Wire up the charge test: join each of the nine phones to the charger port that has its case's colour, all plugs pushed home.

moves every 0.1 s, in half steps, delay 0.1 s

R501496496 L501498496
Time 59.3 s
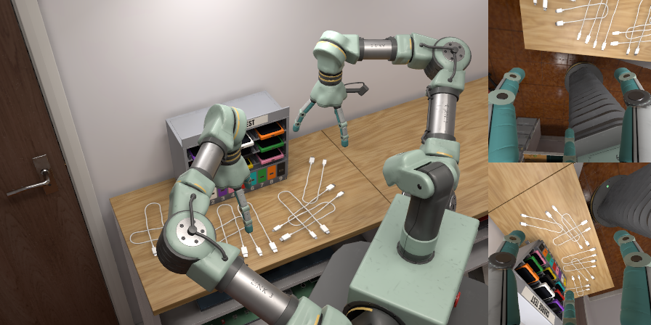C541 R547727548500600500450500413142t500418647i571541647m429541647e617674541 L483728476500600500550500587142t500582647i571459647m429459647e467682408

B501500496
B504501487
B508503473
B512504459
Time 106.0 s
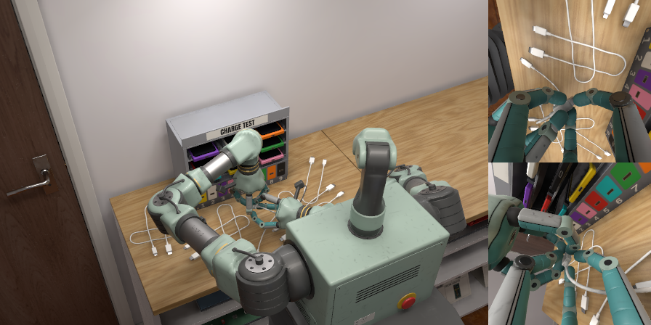C541 R498787530418527550524596486020t500481646i514508647m484509647e608771534 L493789533500600499414501551014t500515632i514494632m486494633e445740483

Rt500504500i495497500m504497500
Rt500504500i496498500m504497500
Rt500499500i501500500m505498500
Ri501500499m505498500
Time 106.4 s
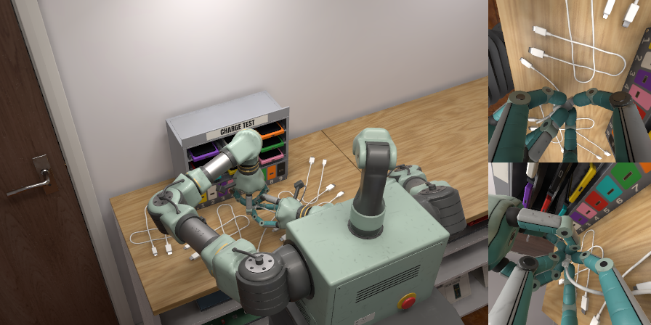C541 R498787531418527550524596486012t500484647i510506647m488506647e608771534 L493789533500600499414501551014t500515632i514494633m486494633e445740483

Rt500509496i489493493m510495494
Rt500525486i471483478m525485479
Rt500535476i461477460m535478461
Rt500536472i462476457m535478459 L500498498
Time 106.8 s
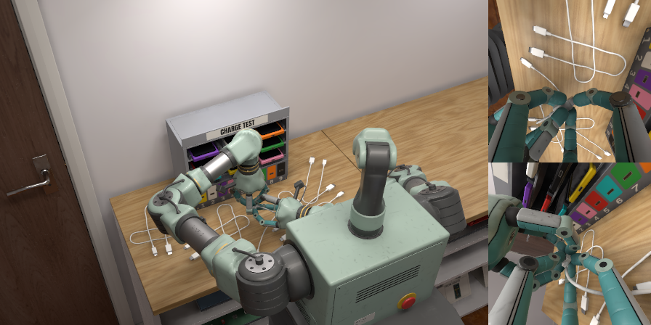C541 R498787531418527550524596486005t500485646i506505645m494505645e608771534 L493789533501600499414501551014t500515632i514494633m486494633e445740483

Ri463477457m535478459
Rt500535474
hold
Lt500497498i492503496m509504495
L496490499t500499499i497501498m503501498
R500498498 L490480499t500501500i501500500m499500500
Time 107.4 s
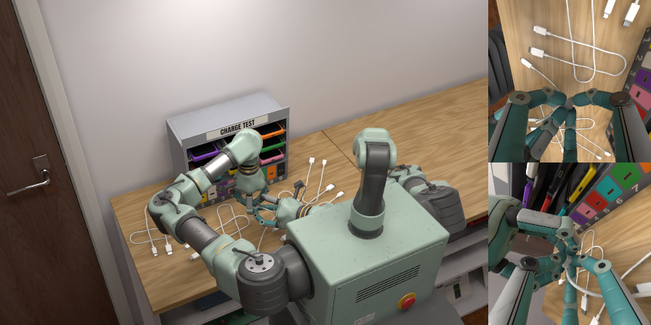C541 R498787531418527550524596486002t500487645i504505644m495505644e608771534 L493789533500600499414501551014t500515632i514494633m486494633e445740483

R499502504502506500500 L469468493500498498500t500502500i502499500m498499500
R500508514504516503500 L447462486500496500500t500504500i502499499m498499499e467480477
R495516532507532505500 L426466477500484500500t500505500i504498500m498498499e453482463
R493524548509546509500 L415478474500468500500t500512501i510493500m492494499
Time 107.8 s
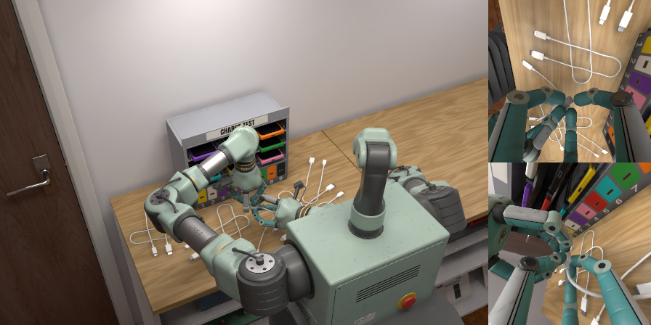C541 R498788532419527552523596486002t500487645i504505644m495505644e607772534 L490785533501600499414501550019t500516632i516493633m482492634e443738482

R490532559510556512500 L416494482500444500500t500514502i511492500m489492500
R489536565512564512500 L424508491500424500500i509493500
R488538569512562512500e423568434 L433516501500408500500t500506500
R486538571510558512500e419550444 L439520505502400502500
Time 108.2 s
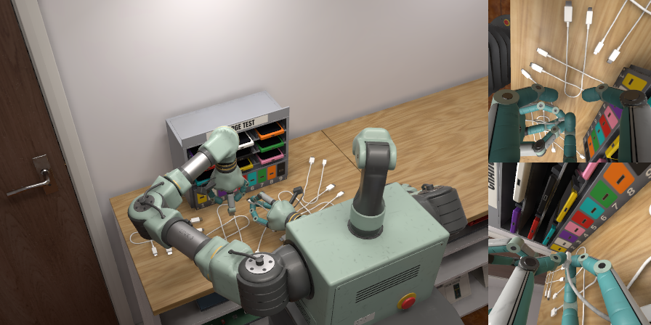C541 R497792541435519573514598486002t500487645i504505644m495505644e599783525 L477784530501600499404501528044t500530633i526486633m474486633e435735475

R484534572509544509500 L444522508502398502500
R480528568505530505500 L448520509502404502500
R482520556504516503500 L461516506500422500500
R486514540 L471510504500444500500
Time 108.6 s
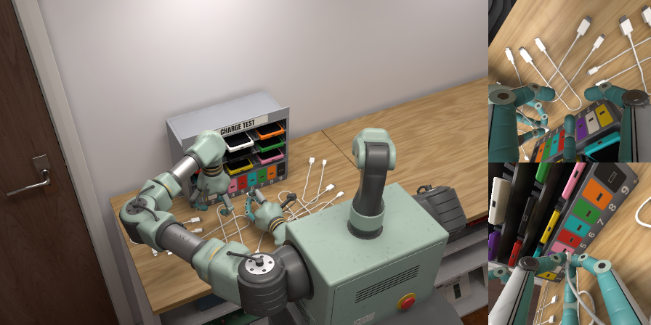C541 R495798553456512589506599489002t500487645i504505644m495505644e588789518 L467787531501600500403501474048t500532633i528484633m472484633e431734471

R493508523 L484504502500466500500
R496502512 L494500499
hold
hold
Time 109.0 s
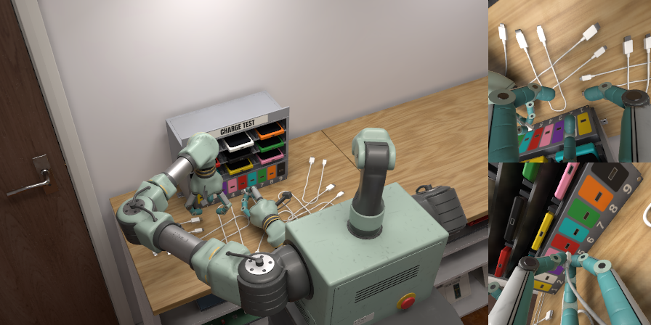C541 R493800558459512590505599490002t500487645i504505644m495505644e586788518 L463789532501600500413501451048t500532633i528484633m472484633e430733470

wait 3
R504498499 L504498499
hold
hold
L504498501
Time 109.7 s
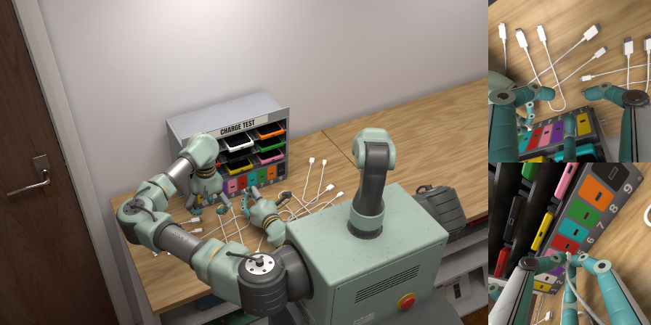C541 R493800558459512590505599490002t500487645i504505644m495505644e586788519 L464789532500600500413500450048t500532633i528484633m472484633e430733470

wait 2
L502496498
hold
R501496504500504500500
R496496514498510498500
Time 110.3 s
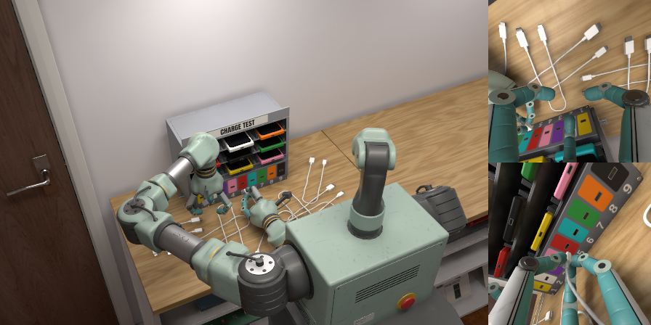C541 R493800558459512590505599489002t500487645i504505644m495505644e586788519 L464789532500600500413500450048t500532633i528484633m472484633e430733470

R493496521497512495500
R490496525
R493496523
R493498519
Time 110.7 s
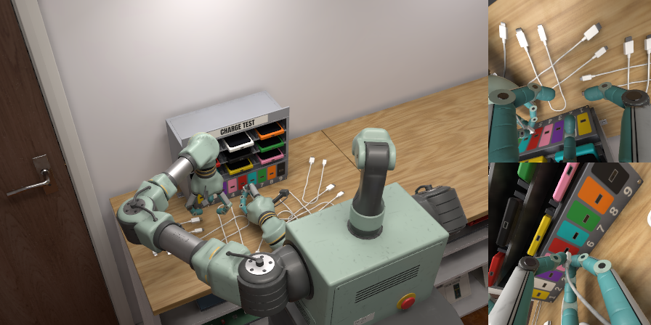C541 R491800562464514592506599488002t500487645i504505644m495505644e582788518 L464789532500600500413500450048t500532633i528484633m472484633e430733470

R493496517
R493496519
R493496523
R492496527
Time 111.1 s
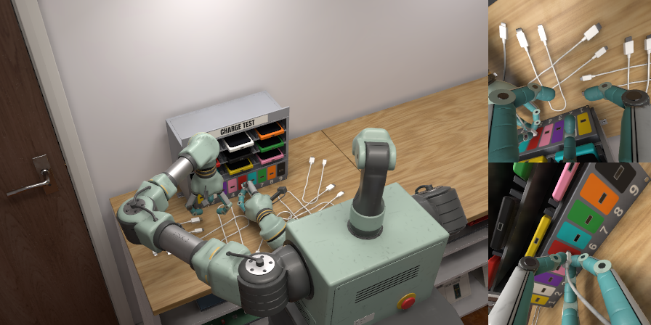C541 R490800564464514592506599488002t500487645i504505644m495505644e581787519 L464789532500600500413500450048t500532633i528484633m472484633e430733470

R491498535t500534475
R490498539m535477460
R490498541
hold
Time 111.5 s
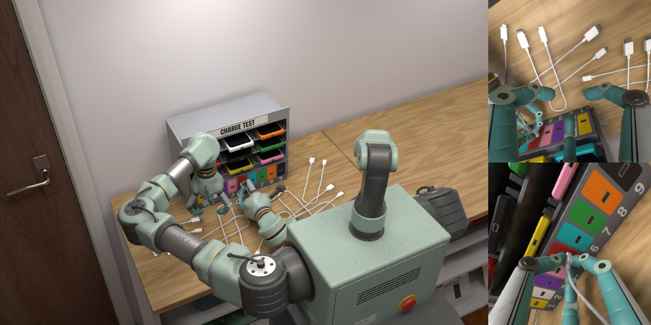C541 R490800566464514592506599488002t500488644i504506644m495506644e580786520 L464789531500600500413500450048t500532633i528484633m472484633e430733470

R494496529502502500500
R497498522506502503500
R500498514508502503500t500532476
R503498508508502503500
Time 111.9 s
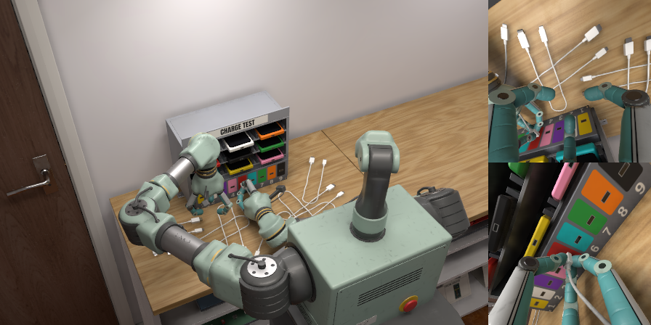C541 R490801566464512592505599490002t500488644i504506644m495506644e580786519 L464789532500600500413500450048t500532633i528484633m472484633e430734470

R503498507
R503496507
hold
hold
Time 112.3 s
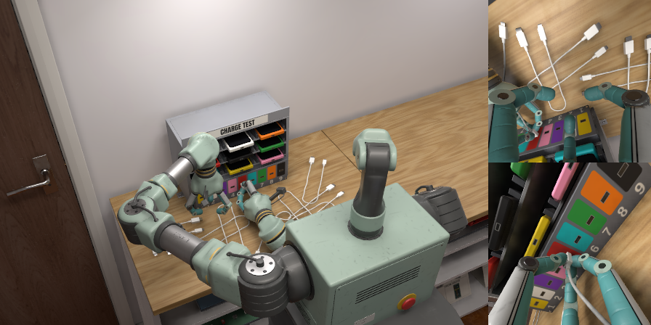C541 R490801566464510593505600492002t500488644i504506644m495506644e580787519 L464789532500600500413500450048t500532633i528484633m472484633e430733470

hold
R503496505t500518490i478485482m521486483
R504494501t500499500i499500500m501500500
R510492489t500499500i501500500m499500500
R514486474t500498500i502501500m498501500
R523478451492500497500t500497499i503500499m498500499e515512492
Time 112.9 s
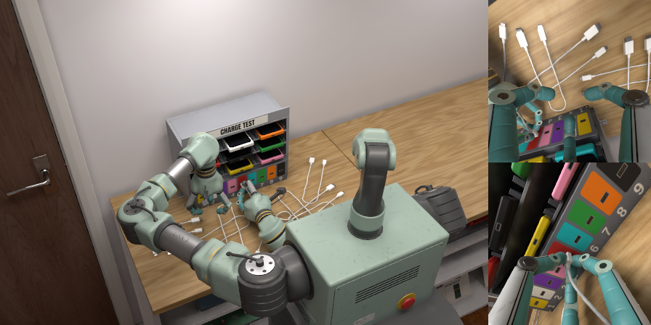C541 R490801566464510593505600491007t500486645i506508646m493508645e580787519 L464789532500600500413500450048t500532633i528484633m472484633e430733470

R530470430482500495500t500491501i511504500m491504500e516518484 L505496495
R537462414469500490500t500481501i522509499m480508500 L510498489500490500500
R539460409460500486500t500475502i527512501m472512501 L519502480500478500500e500508498
R549454414464496487500t500472501i527514501m472514501 L535510469500454500500
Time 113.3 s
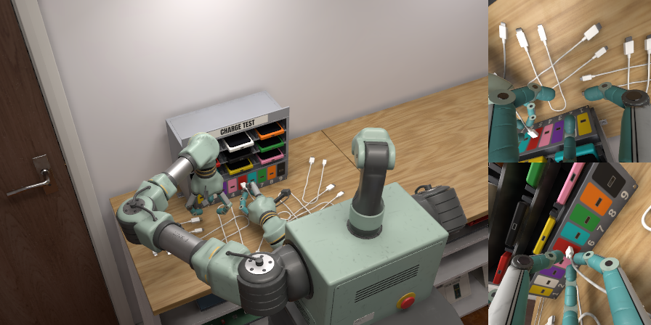C541 R495797555465520591508598481034t500473646i519513645m481513645e584791515 L464789531501600500414501448048t500532633i528484633m472484633e430733470

R559448424477492493500t500471501i525514501m474514501 L549518453500432500500
R577442440501486504500t500475500i522513500m478513500 L561522440500414500500
R591438455524482514500t500486500 L570524431500404500500
R598438466539478522500i509504500 L575526428500398500500
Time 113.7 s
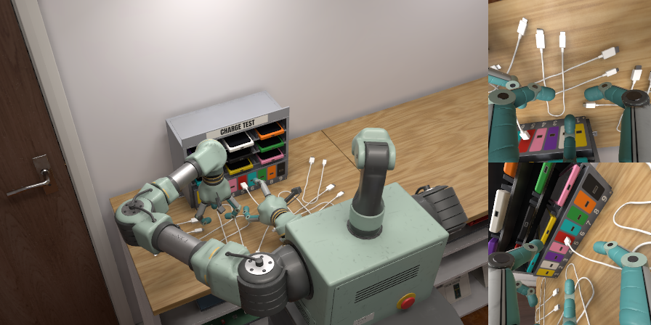C541 R502790544462533587513594470094t500442647i546527647m453527647e587795511 L470792526500600500433501426048t500532633i528484633m472484633e429733469

R595440471543478524500 L577526426500396500500
R578450479538480520500m499500500 L575526430500398500500e508498511
R557464484528486514500 L568524433500404500500
R532478488519492509500 L554520445498422498500
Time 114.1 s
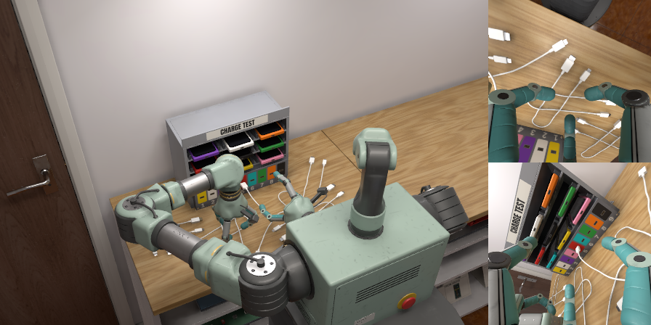C541 R517780539449507586503600493110t500437647i555531647m446532646e610789518 L483797514499600501488501401048t500532633i528484633m472484633e429731470

R515488494 L538512459500442498500
L522506475500466498500
R502496498
hold
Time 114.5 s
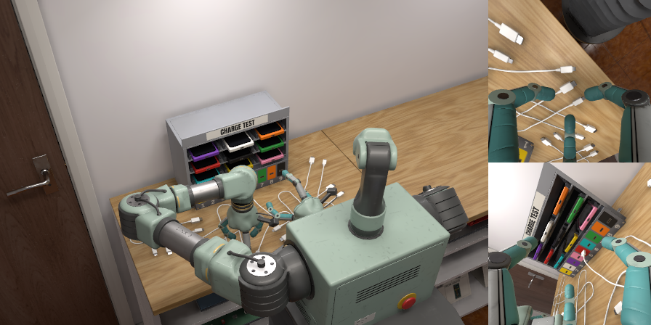C541 R520778538447501585500600499110t500437647i555531647m445531646e613788518 L489799508500600501518501402048t500532633i528484633m472484633e430730471

hold
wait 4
L498498498
hold
hold
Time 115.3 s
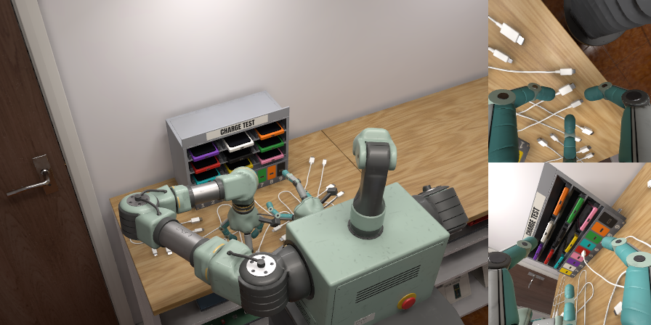C541 R520778538447501585500600499110t500437647i555531647m445531646e613788518 L489799507500600501520501402048t500532633i528484633m472484633e430730471

hold
L500520498498500502500t500496500i497502500m504502500
L498544498t500495500i496502500
L498560498i495502500
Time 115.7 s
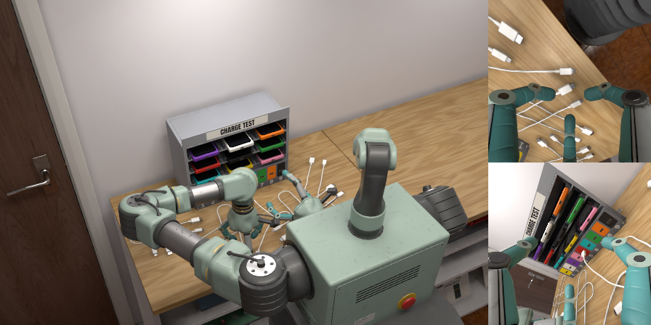C541 R520778538447501585500600499110t500437647i555531647m445531646e613788518 L489801507500600500520500402045t500531633i527485633m473485633e430731470

L499560496t500497500i495502500m505503500
L498548498t500494500i495503500m505503500
L501536496i496503500m505503500
L500524498i495503500m505503500
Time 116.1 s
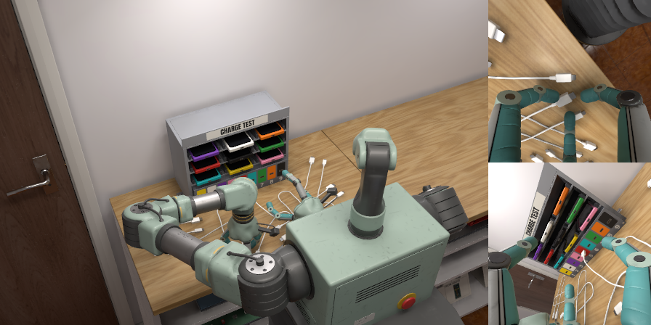C541 R520778538447501585500600499110t500437647i555531647m445531646e613788518 L488810507499600499520500402033t500525633i521488633m479488633e431737470

L500514498t500497500i495503500m505503500
L500508498t500497500i495503500m505503500
Lt500497500i495503500m505503500
Lt500496500i495503500m505502500
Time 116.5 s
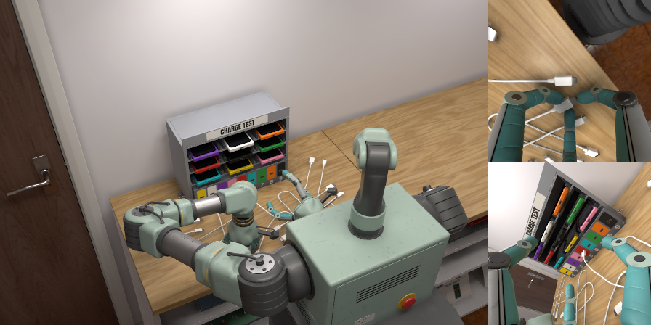C541 R520778538447501585500600499110t500437647i555531647m445531646e613788518 L488812507499600500520500402022t500521633i516491633m484491633e431740470

Lt500496500i499500500m500500499
Lt500495500m500500499
Lt500499499i496502498m503502498
Lt500498497i492504495m507504496
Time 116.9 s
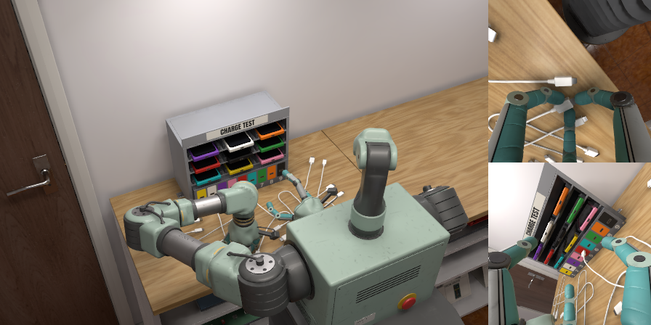C541 R520778538447501585500600499110t500437647i555531647m445531646e613788518 L488812507499600500520500402019t500517633i515491634m485491632e431740470

Lt500496496i489506493m510506495
hold
hold
Rt500506500i496498500m505497500 L501490496i488503493
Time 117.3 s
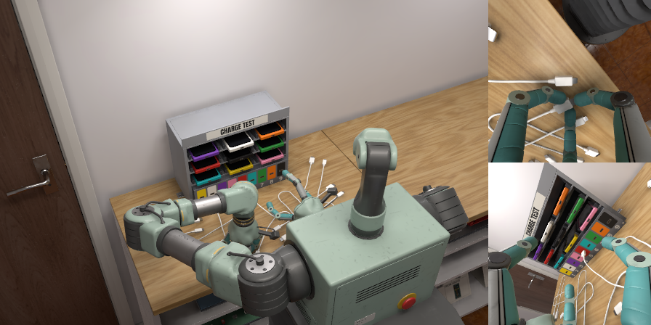C541 R520778538447501585500600499110t500437647i555531647m445531646e613788518 L488812507499600500520500402017t500516631i515494633m485492633e431740470

Rt500513500i489494500m511494500 L501478496498500498500i488502493m510504494
Rm511494500 L500454498498506498500
Ri490494500m511494500 L499436504500516498500m512503493
Rt500503500i490494500m511494500 L498434514500536500500e497466506
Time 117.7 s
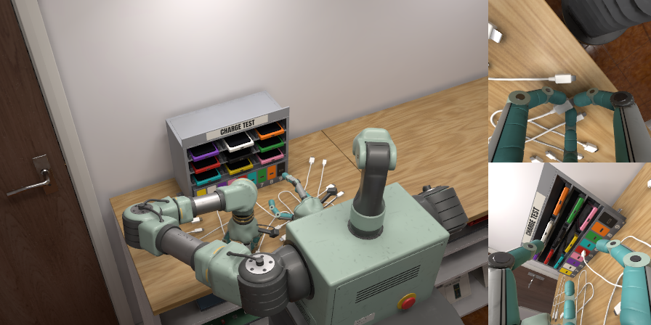C541 R520778538447501585500600499088t500448647i546526647m455526646e613788518 L488809507499600499519500402016t500516631i514494633m484493633e431738470

Rt500503500i490494500m511494500 L495444521500560500500m512502494
Rt500505500i490494500m510494500 L493458531500582500500t500499500i491501495m509501496
R500498498t500510500i489494500m510494500 L493470537500598500500
Rt500512500i490494500m509495500 L490476541500606500500i489501494m511502494
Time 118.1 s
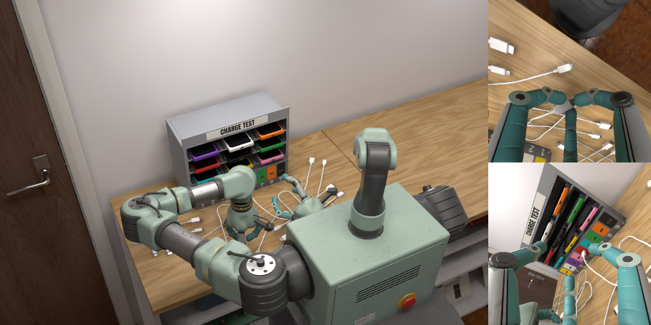C541 R520778538447501585500600499065t500455647i533519647m468519646e613788518 L487800512500600500480500402016t500516631i514494633m484493633e431733471

Rt500512500i495498500m504498500 L492478541500610500500m512502493e514520512
Rt500508500 L490480541500610500500t500498499i488502493m513502493
Rt500510497i486492495m513492496 L492480541500612500500
Rt500504500i498499500m501499500 L490480541500612500500
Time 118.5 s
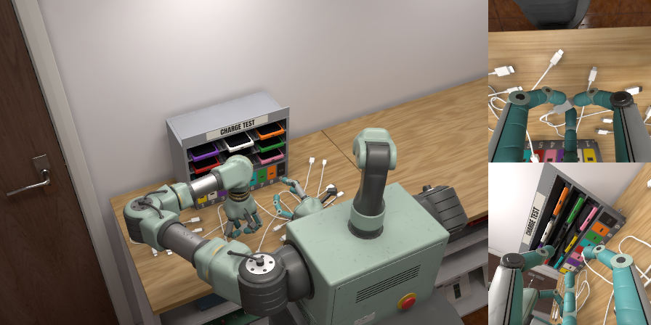C541 R520778538447501585500600499046t500467646i526515646m474515646e613788518 L486797519500600500428500430016t500515631i515494633m484493633e433736473

R498498498t500509498i490494497m510494497 L490480541500612500500
R491500493t500500501i505503502m495503502 L490480541502612500500m513501493e520524515
R478506487 L490478541502612500500t500499499e522526515
R453514475 L492480541502612500500i488501493
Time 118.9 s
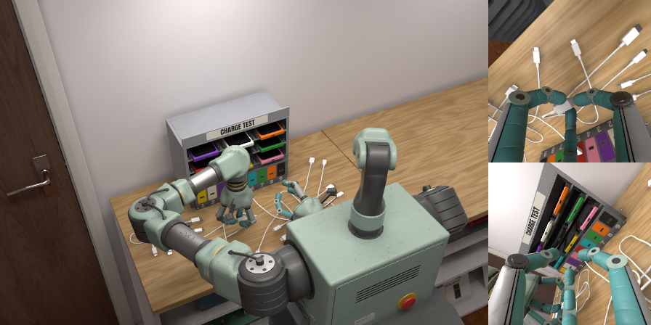C541 R519778538447501585500600499036t500472646i521513645m478512645e613789518 L484794525500600500403500476016t500515631i515494633m485493633e435737474

R430524466e424524483 L490480541500610500500
R407532456 L490480541500610500500
R396536451 L490480541500610500500i487501493
R394534448 L490480539500608500500
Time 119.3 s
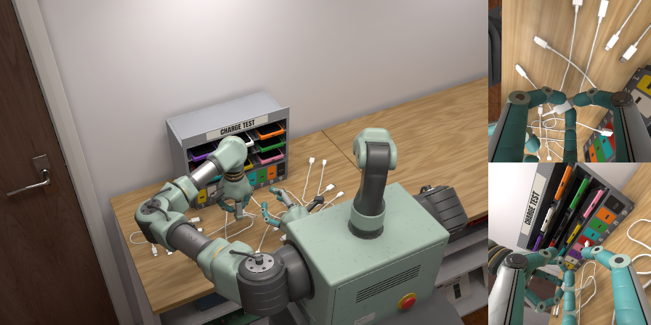C541 R508782533447501585500600499044t500470646i526515646m474515647e603792515 L483792531500600500406500535016t500515631i515494633m485493633e438741477

R402532452 L491480537502602500500e531522521
R423526461 L494484529502582500500
R444518470 L497488522500562500500t500500501i487501492
R468510481 L498490512500536500500i486500492
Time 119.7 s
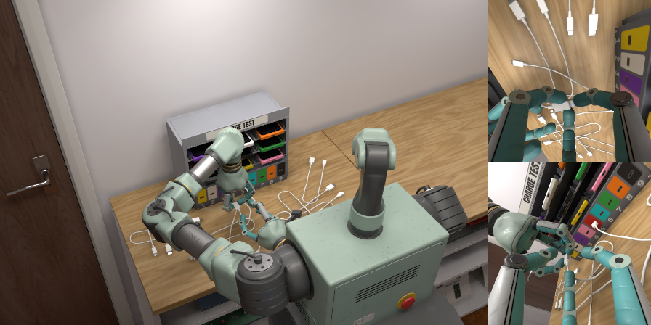C541 R493787526447501585500600499043t500470646i526515646m475514646e587796508 L481789537500600500437500577016t500515631i515495634m486490633e442744480

hold
hold
R500498498 Li486499492
Lm511505493
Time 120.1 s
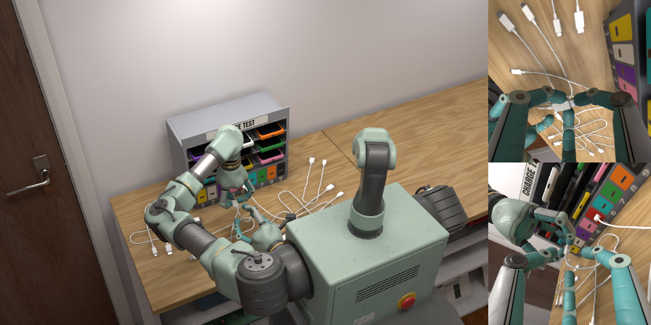C541 R490789525447501585500600499044t500470646i526515646m474515647e583797506 L481789538501600500446501584017t500515632i515495633m486490633e444744481

L502498498
hold
Lm512504492
hold
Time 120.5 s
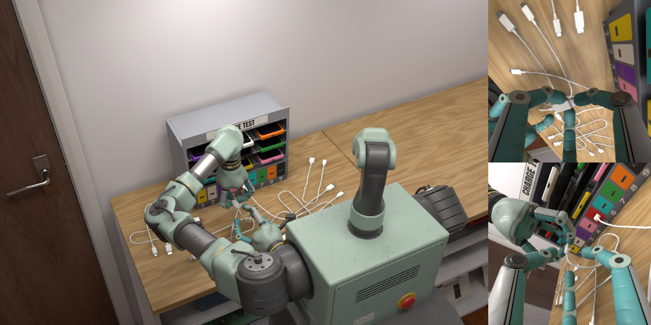C541 R490789525447501585500600499044t500470646i526515646m474515647e583797506 L481789539500600500446500584017t500516632i515494633m485492633e444744481

L504498499
hold
hold
hold
R490500511502510500500t500504500i497498500m504498500
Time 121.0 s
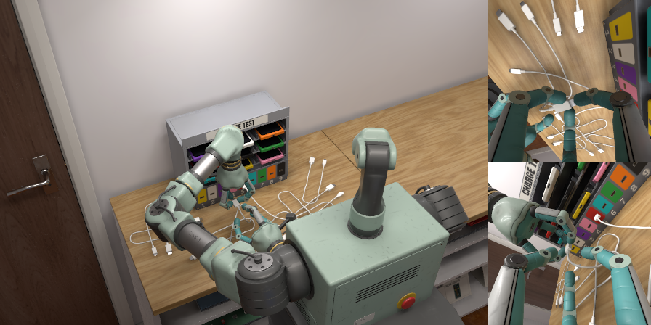C541 R490789525447501585500600499044t500470646i526515646m474515647e583797506 L481789539500600500446500584017t500516632i515494633m485492633e444744481

R478502523504520501500i496497500
R469504534504524501500t500504500m504497500
R468502538504522499500t500504500i496497500m504497500
R475502533502514498500t500504500i496498500m504497500
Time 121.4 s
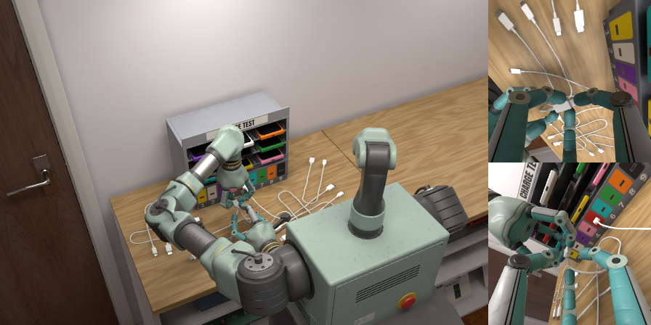C541 R487789529455499589500600501035t500474646i522513646m478513647e579797504 L481789539500600500446500584017t500516632i515494633m485492633e444744481

R484498528t500504500i496498500m505498500e474488510
R491498521t500504500i496498500m505498500e486488514
R496496516t500504500i496498500m505498500e492490515
Rt500504500i496498500m505497500e495494509
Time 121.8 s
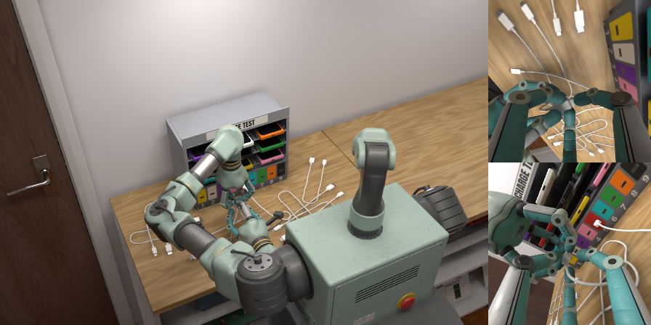C541 R484790533459499591501600502025t500479646i518510647m483510647e574796503 L481789539501600500446501584017t500516632i515494633m485492633e444744481

Rt500504500i496498500m505497500
Rt500504500i496497500m505497500
Rt500504500i496497500m505497500 Lm513503492
Rt500500501i495497500m505497500
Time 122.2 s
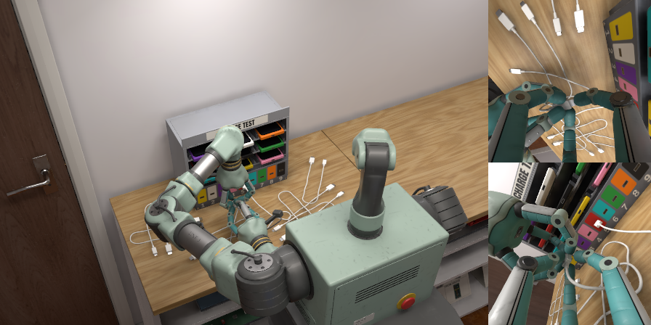C541 R484789534459499591501600502014t500484647i513508647m488507647e573796504 L481789539501600500446500584017t500516632i515494633m485492633e444744481

Rt500499500i495498500m501499500
Ri495498500
Rt500509496i491495495m511493494
Rt500524487i476485480m528483478 Li486500492
